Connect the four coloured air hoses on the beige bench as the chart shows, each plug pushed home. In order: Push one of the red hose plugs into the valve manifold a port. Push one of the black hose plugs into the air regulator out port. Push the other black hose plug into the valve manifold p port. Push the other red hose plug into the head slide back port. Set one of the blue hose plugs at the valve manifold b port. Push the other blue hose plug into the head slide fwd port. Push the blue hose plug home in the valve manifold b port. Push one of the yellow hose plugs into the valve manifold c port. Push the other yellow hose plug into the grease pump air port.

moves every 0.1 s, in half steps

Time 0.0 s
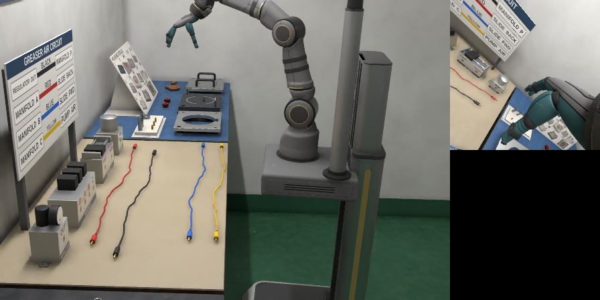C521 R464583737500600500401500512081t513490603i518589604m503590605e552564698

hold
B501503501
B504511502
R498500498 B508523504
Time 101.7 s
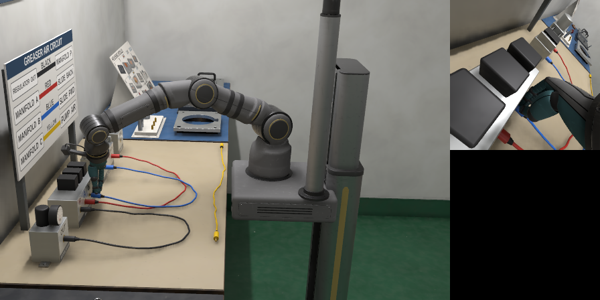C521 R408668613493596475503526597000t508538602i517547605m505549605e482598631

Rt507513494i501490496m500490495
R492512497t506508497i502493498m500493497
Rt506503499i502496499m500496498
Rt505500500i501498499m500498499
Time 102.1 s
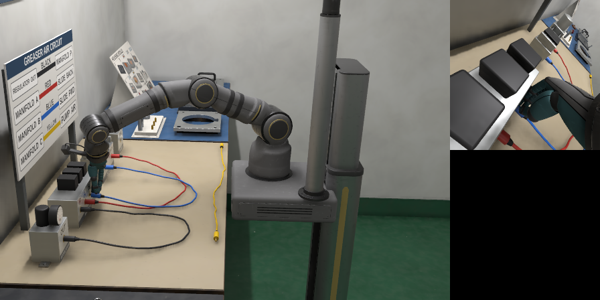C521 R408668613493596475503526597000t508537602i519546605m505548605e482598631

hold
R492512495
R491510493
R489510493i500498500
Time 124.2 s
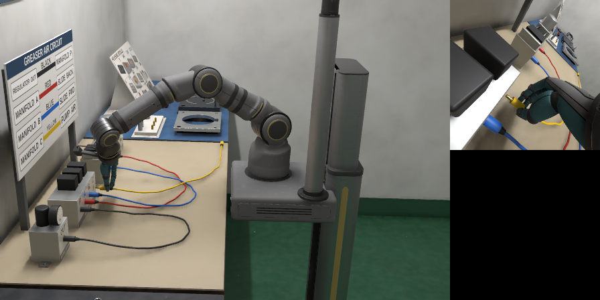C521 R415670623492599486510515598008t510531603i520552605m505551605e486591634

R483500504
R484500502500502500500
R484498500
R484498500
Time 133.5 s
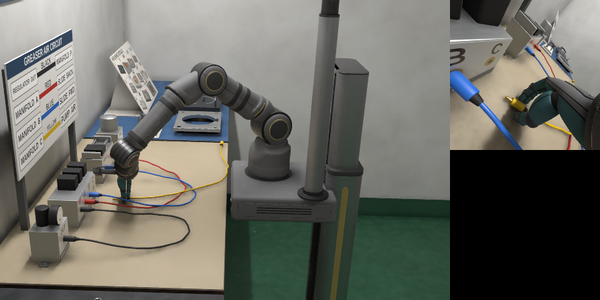C521 R427679625493600502499498600026t512521604i520559605m505561605e489588630

R500470500t501499500
R500456502
R500450502
R500444502
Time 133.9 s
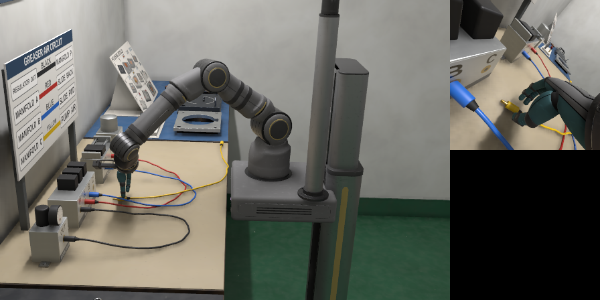C521 R427674625493600502499498600026t512520604i520558605m505559605e491585631

R500440502
R500436502
R500436502
R500452502
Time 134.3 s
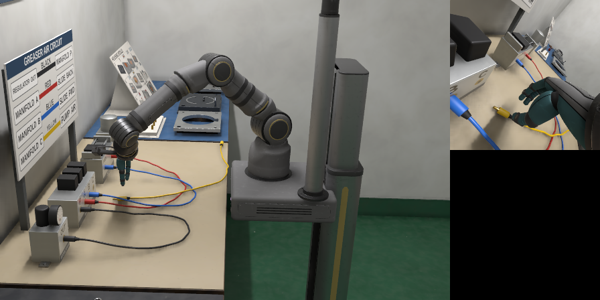C521 R427663625493600501499498600026t512520604i520558605m505559605e494581633

hold
hold
hold
hold
R500526502500492500500t500502500i500499500
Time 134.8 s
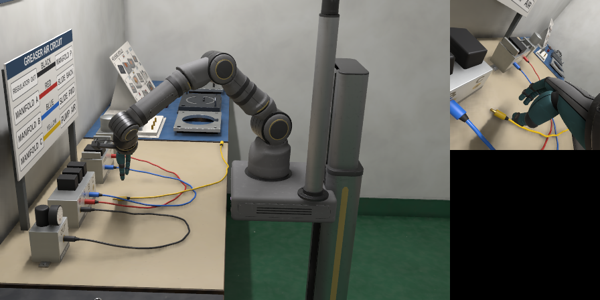C521 R427660625493600502499498600026t512520604i520558605m505559605e495580633

R502552504500482500500t501509498i499495499m500496499
R502570504500476500500t500502500i500499500m500499500
R502572504500474500500t501509498i499495499m500495499
R502566504500478500500t500497501i500501501m500500501
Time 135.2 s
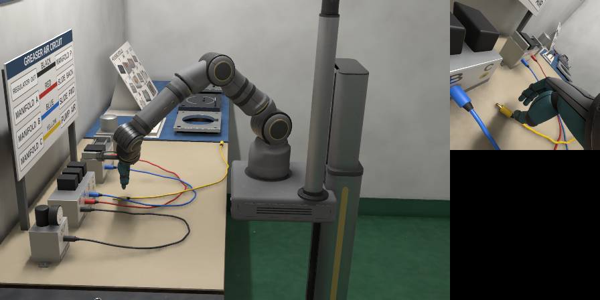C521 R427670626493600501488498599018t513525604i520556605m505556604e494582632

R502560504500482500500t500498501i500500501m500499501
R502550504t500501500i500499500m500499500
R500538502500494502500t500499500i500499499m500499500
R502524502
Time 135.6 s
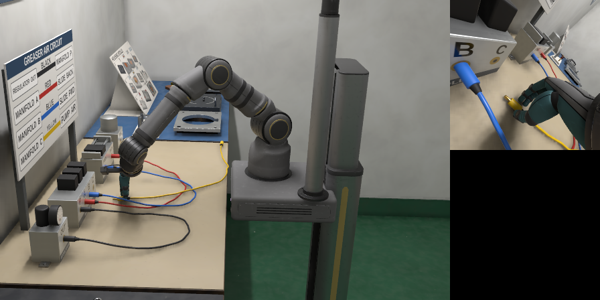C521 R428679626493600501480498598016t513526604i519554605m505555605e492584631

Ri501501500
hold
R500504502t499498501m500501501
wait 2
Rt499503500i500496500m500496500
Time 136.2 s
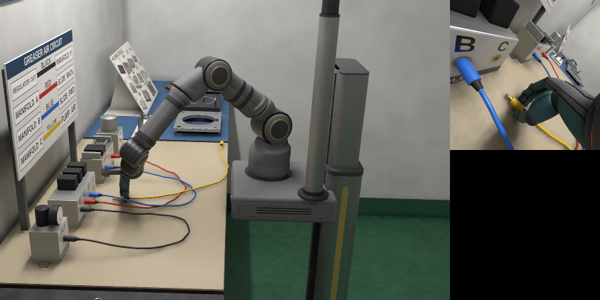C521 R428680626492600501479498598017t513525604i520555605m505554605e492584631

Rt499504500
Ri500496500m500495500
Rt500504500i500496500m500496500
Rt499500500i500495500m500495500
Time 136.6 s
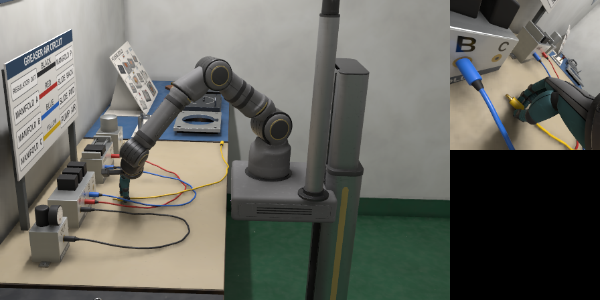C521 R428680626492600500479498598012t513526605i520551605m505551605e492584631

Rt500504499i499499500m500499500
Rt501513496i498496498m499496498
Rt502522492i498493497m499493496
R500498502t502524490i498491496m499491495
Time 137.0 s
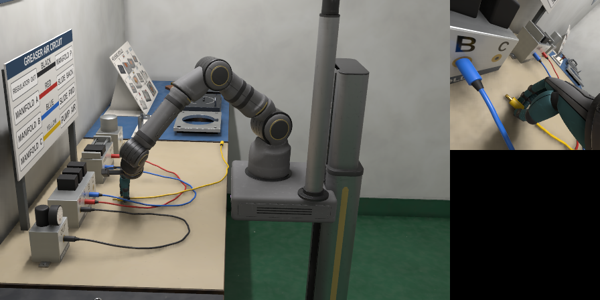C521 R428680626492600500479498598009t513528604i520550605m505549605e492584631

R500484504t502522491i498489496m500491496
R498472504500502498500
R492462501496506500500t502520492
R486464499492514499500t501514495i499492497m500493497e496496516
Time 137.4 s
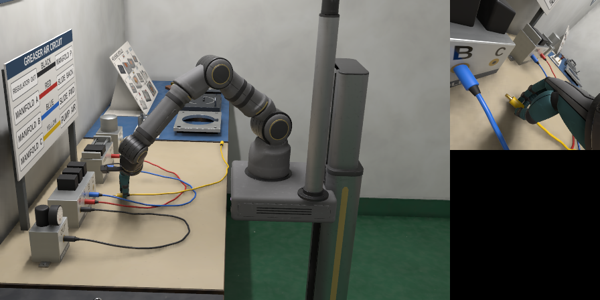C521 R427676626493600500480498598008t513530604i519550605m506549605e493583632

R480470498488524499500
R474478497486532497500
R472484499484538496500
R470486497482538496500
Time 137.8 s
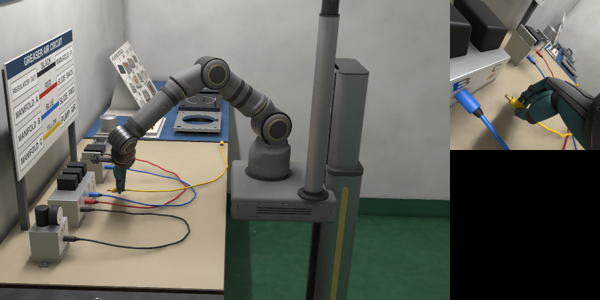C521 R424672625494600494496506600008t513529604i520550605m506549605e490585634

R470486497482538498500t501517494i499491497m499492496
R474488497486532499500t501519493m499491496
R484492500490520499500t502521491i498489496m499490495
Rt501514495i498493498m499493497
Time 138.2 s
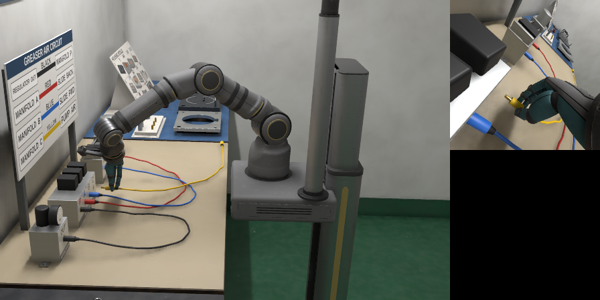C521 R419670624493599487515514598008t513529604i520550605m506549605e487589635

R498498502
hold
Ri499492497
hold
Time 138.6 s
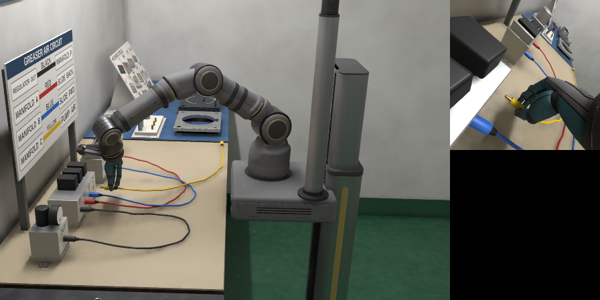C521 R419670624493599486516515598008t513529604i520550605m505549605e486589635

hold
R490498499500494502500
R480498498502490504500
R476498497
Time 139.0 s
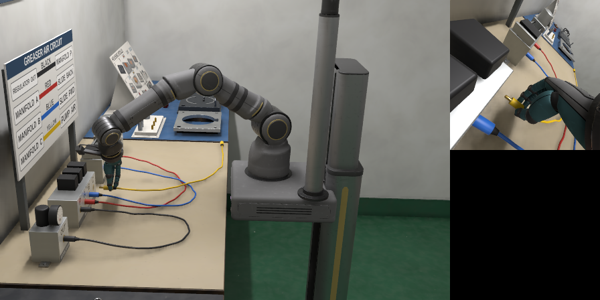C521 R418670624492599486513515598008t512529604i520550605m505549605e486590635

R478500500
hold
hold
hold
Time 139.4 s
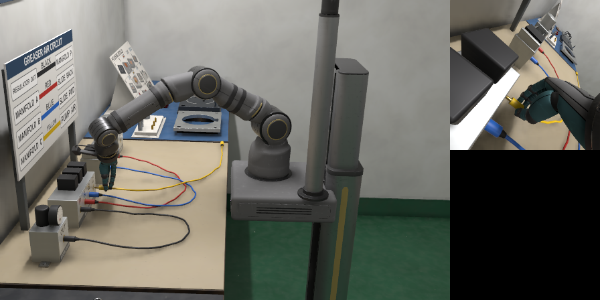C521 R415670624492599487511514598008t512529604i520550605m505549605e485592634

hold
R498498502
R494498503
R492498503
R490500503
R488498501
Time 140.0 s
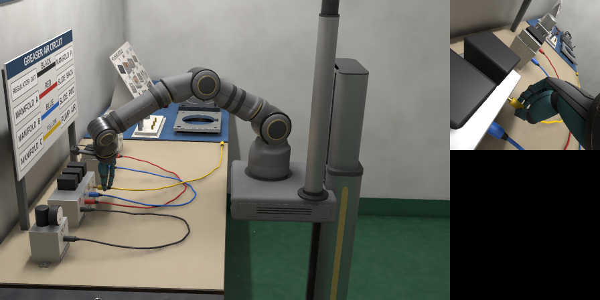C521 R414670624492599487511514598008t512529604i520550605m505549605e485593634

R488500501
hold
Rt503516494i498492497m499492496
Rt504518493i498490496m499491495
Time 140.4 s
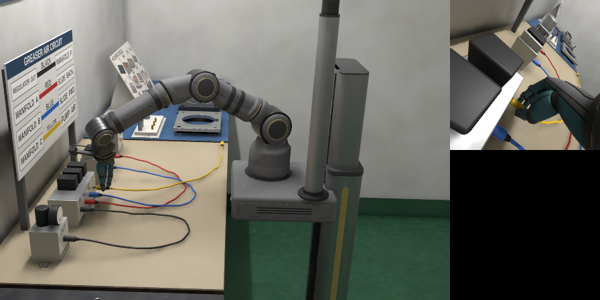C521 R413670624492599487511514598008t512529604i520550605m505549605e484594634

Rt504520492i498489496m500489495
R496498502m500490495
hold
R494498501t505525489i498487495m499488494
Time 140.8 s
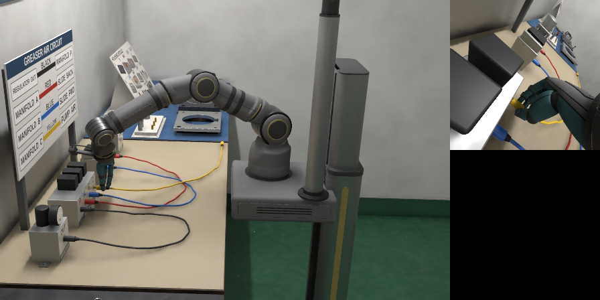C521 R413670624492599487511514598008t512529604i520550605m505549605e484594634

R490498499t505526488i498487494m500487493
R486498499m500487493
R484498498i497486494
R482498498
